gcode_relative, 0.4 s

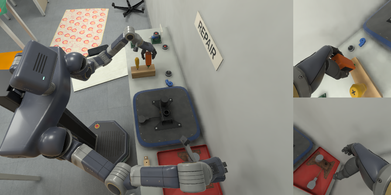R 677 -317 361, 0 1 -100, 98 21 0, 88, tips 15 -5 124, 20 98 126, 4 98 125, -13 99 122, -28 99 105. L 481 444 182, 0 0 -100, -100 -6 0, 50, tips 15 -14 125, 21 -79 125, 4 -80 126, -12 -80 122, -28 -82 109. Base. Camera 460 -374 1039, 0 49 -87, 100 -3 -2

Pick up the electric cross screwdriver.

T1 G91 G1 X0.0 Y0.0 Z0.0 A0.0 B0.0 C0.0 S88.3
T2 G91 G1 X0.0 Y0.0 Z0.0 A0.0 B0.0 C0.0 S38.2
T2 M100 (thumb) 0.1 -4.8 0.0
T2 M100 (index) 0.0 6.8 0.0
T2 M100 (middle) 0.0 6.9 0.0
T2 M100 (ring) 0.0 6.9 0.0
T2 M100 (little) 0.0 6.5 0.1
